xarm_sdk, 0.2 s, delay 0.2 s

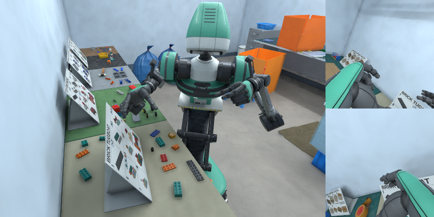R 576 -219 367, 85 44 -29, 46 -89 1, 96, tips 15 -12 123, 21 106 124, 4 106 125, -13 107 122, -28 104 102. L 487 75 412, 31 -89 -33, -92 -19 -35, 49, tips 15 -3 124, 15 -90 125, 6 -43 74, -10 -40 66, -22 -39 60. Base. Camera 1182 0 754, -84 -18 -51, -21 98 0
right.set_servo_cartesian([576.5, -219.0, 366.8, 178.4, -73.4, 29.1])
right.set_gripper_position(850)
right.move_thumb(14.9, -11.9, 123.1)
right.move_index(21.1, 105.6, 124.2)
right.move_middle(3.9, 106.2, 125.3)
right.move_ring(-12.6, 106.7, 121.6)
right.move_little(-28.1, 104.4, 102.2)
left.set_servo_cartesian([487.4, 75.2, 412.3, -133.4, -61.6, -121.0])
left.set_gripper_position(435)
left.move_thumb(15.4, -2.6, 124.4)
left.move_index(15.5, -89.9, 125.1)
left.move_middle(6.2, -43.4, 74.3)
left.move_ring(-9.8, -40.2, 66.2)
left.move_little(-21.7, -39.2, 59.9)
base.move(0.0, 0.0, 0.0)

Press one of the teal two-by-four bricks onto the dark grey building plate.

right.set_servo_cartesian([576.6, -219.1, 366.8, 178.4, -73.4, 29.1])
left.set_servo_cartesian([491.4, 65.5, 326.8, -151.1, -57.8, -121.4])
left.set_gripper_position(199)
left.move_thumb(15.8, -18.7, 123.9)
left.move_index(16.0, -74.4, 124.7)
left.move_middle(6.2, -43.4, 73.2)
left.move_ring(-9.8, -40.2, 65.1)
left.move_little(-21.1, -39.2, 58.8)
base.move(-0.1, -0.2, 0.0)
